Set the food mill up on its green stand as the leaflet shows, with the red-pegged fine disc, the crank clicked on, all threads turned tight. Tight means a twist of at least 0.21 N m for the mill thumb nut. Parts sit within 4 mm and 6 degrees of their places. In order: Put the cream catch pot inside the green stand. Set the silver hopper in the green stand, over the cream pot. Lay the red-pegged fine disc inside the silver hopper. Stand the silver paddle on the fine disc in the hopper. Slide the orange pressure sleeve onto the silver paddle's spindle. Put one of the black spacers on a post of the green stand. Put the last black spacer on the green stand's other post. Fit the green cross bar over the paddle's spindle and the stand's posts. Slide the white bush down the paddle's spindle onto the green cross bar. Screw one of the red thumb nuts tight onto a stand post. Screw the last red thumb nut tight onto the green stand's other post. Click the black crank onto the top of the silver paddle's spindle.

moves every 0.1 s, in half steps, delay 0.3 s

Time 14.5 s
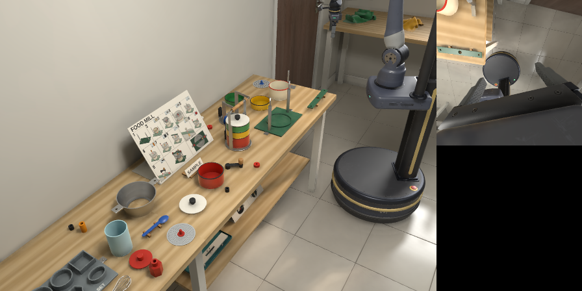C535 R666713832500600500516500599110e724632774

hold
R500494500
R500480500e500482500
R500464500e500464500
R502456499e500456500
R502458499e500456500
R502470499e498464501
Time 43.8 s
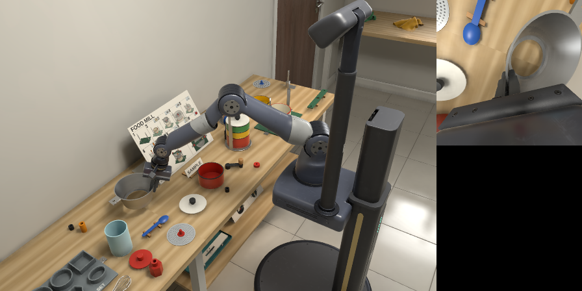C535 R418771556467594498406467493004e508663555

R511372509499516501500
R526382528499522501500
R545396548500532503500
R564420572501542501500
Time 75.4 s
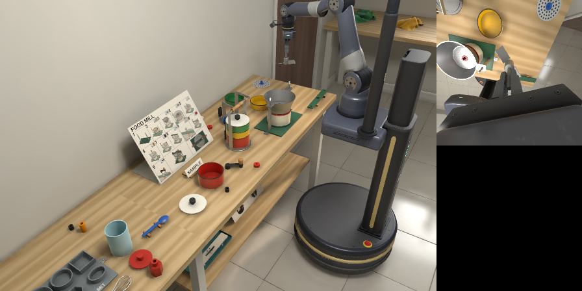C535 R586712765500600501506499600009e637627700

R469498384499458501500
R470510386499456501500
R470530391500456500500
R476560416499462499500
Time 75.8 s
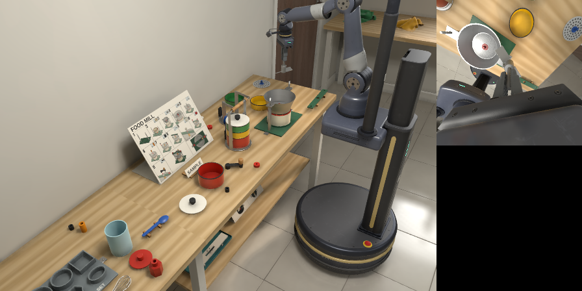C535 R579712738500600501473499596009e641622687

R488592454497474500500
R495602486499484501500
R499586499499490501500
R501556499500494500500
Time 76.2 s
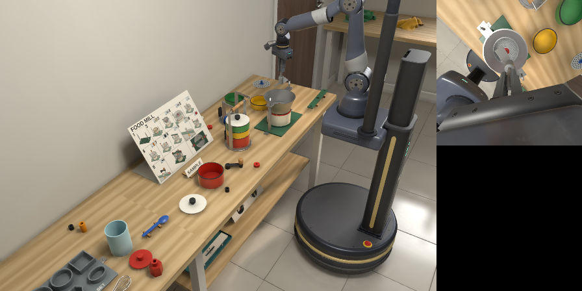C535 R573716717500600501447499585009e641621681

R503524500
hold
hold
R501498501
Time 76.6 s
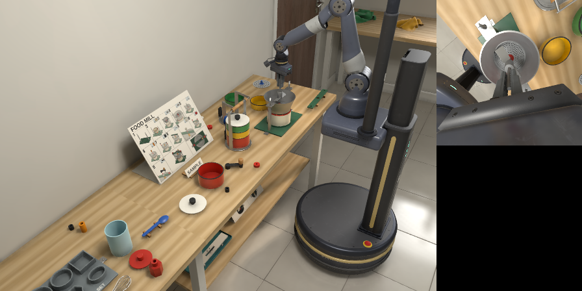C535 R572738713500600500436500577009e632624685

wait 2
R503500503
hold
R501498501
hold
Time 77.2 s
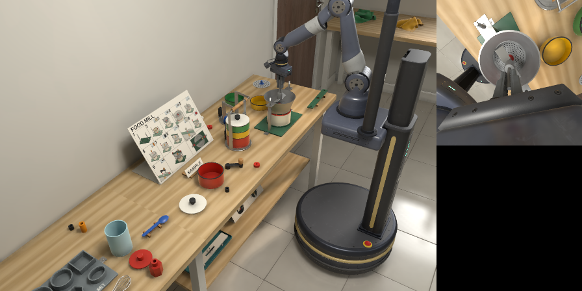C535 R572738713500600500436500577009e631625685

hold
R501516501
R500532500
R500532500500502500500
R503524500
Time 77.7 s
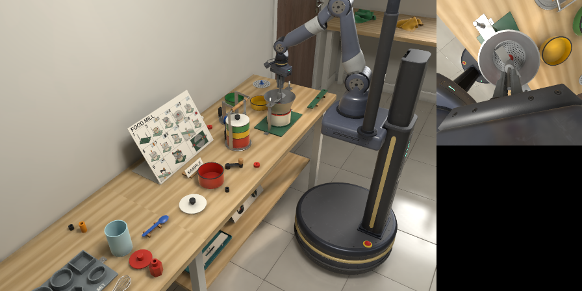C535 R572739714500600500437500577009e631625685

R503522500
R503526500
R501522499
R501516499
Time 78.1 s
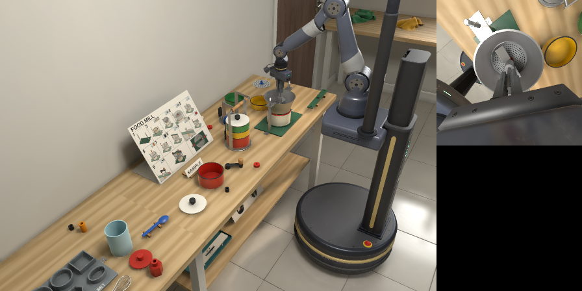C535 R572745714500600500437500578009e627626687

hold
R503500500
R503498500
hold
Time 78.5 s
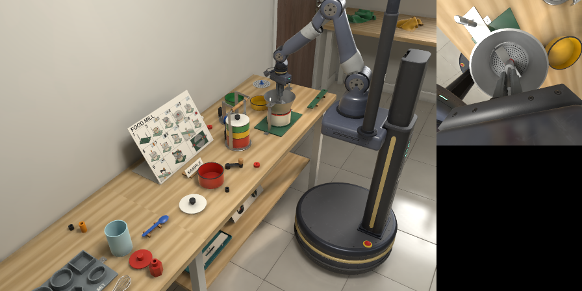C535 R572750713500600500437500578009e624628689

R501500501500500500518
hold
hold
hold
R501492499
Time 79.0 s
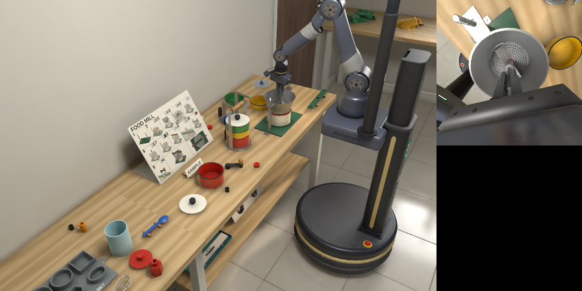C535 R572750714500600500437500578014e624628689

R501466499
R503434500
R503408500
R503400500
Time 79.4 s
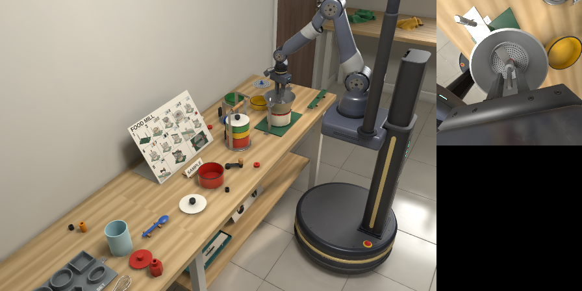C535 R572749713500600500437500578027e624628689

R501412501
R501436501
R501464501
hold
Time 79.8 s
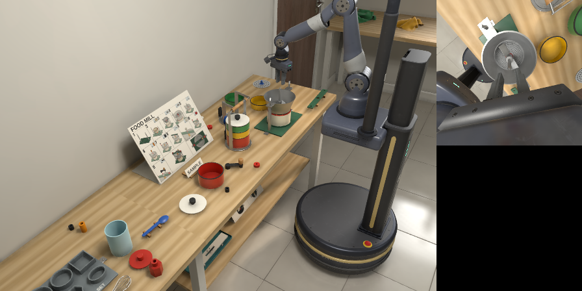C535 R572729713499600500437499578027e635623683

hold
hold
R501500499
B501503500
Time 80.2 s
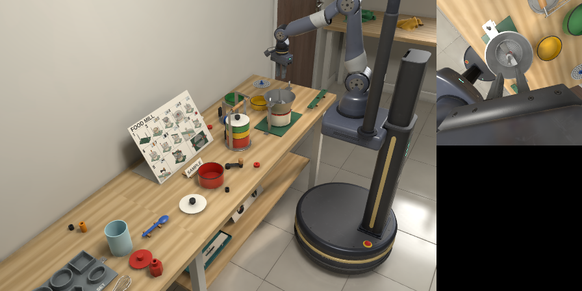C535 R572723714500600500437500578027e639622681

B503509500
B505516500
B507523500
B509528500
B511534500
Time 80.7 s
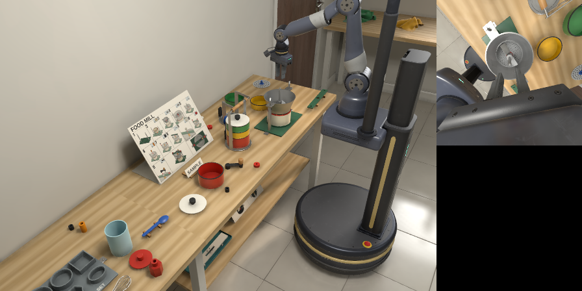C535 R571723713500600500437500578027e638622680

B513539500
B515545500
B516550500
B516553500
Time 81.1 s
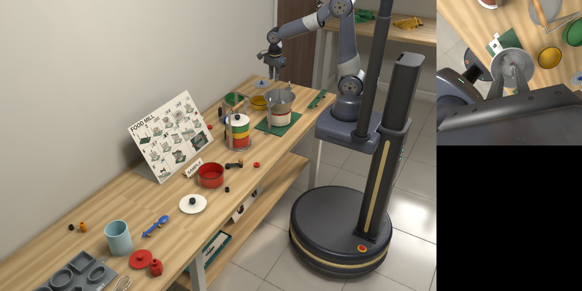C535 R561723705500600500437500578027e628622673

B518558500
B520561500
B521563500
B521565500
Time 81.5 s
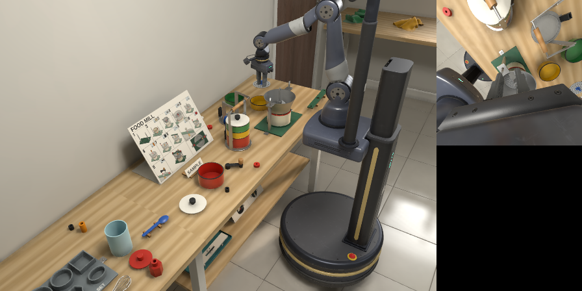C535 R543723692500600500437500578027e610622659

B522569500
B521568500
B521567500
B522568500
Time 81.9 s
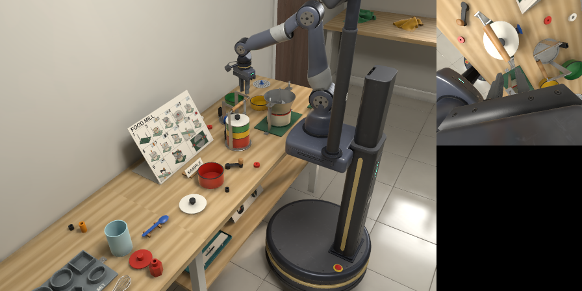C535 R520723674500600500437500578027e587622642

B522568500
B521566500
B521564500
B520562500
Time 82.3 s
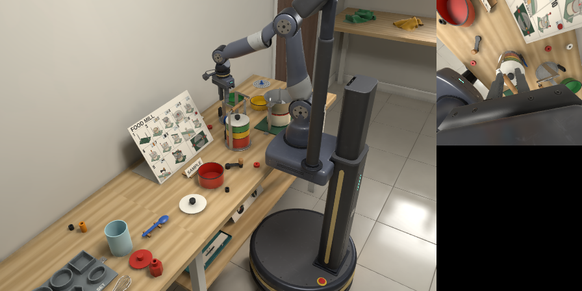C535 R494723655500600500437500578027e561622623

B519558500
B517554500
B515549500
B514546500
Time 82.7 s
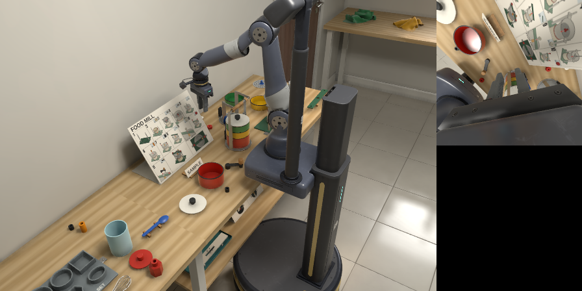C535 R470723637500600500437500578027e538622605

B513539500
B511534500
B509528500
B507522500
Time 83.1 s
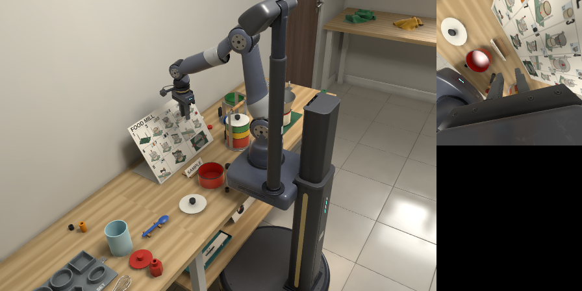C535 R452723623500600500437500578027e519622591

B505516500
B503510500
hold
hold
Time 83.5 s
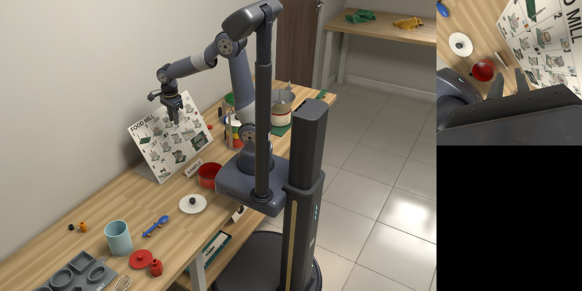C535 R441723615500600500437500578027e508622583

R501498499500500500521
R485490484499502501500
R466484466497504506500
R443504444494506508500
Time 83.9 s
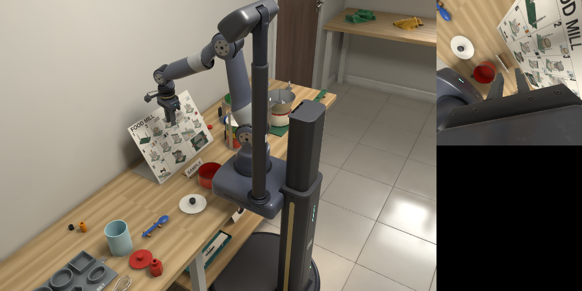C535 R439723613500600500437500578027e506622581

R426530426491508511500
R417544419490508512500
R419544422491508514500
R420544419491508514500
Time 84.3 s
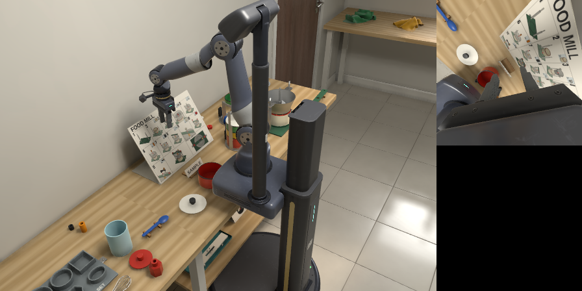C535 R432722606497600498439499580048e504622580

R417544416491508514500
R418542421492508512500
R418544421491510514500
R418544421491510514500
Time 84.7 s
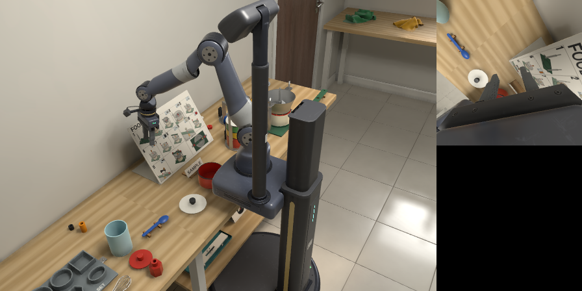C535 R413732588487599492445500583048e491627578

R418542421492508515500
R418542421492508515500
R418542423494508514500
R417542422494510514500
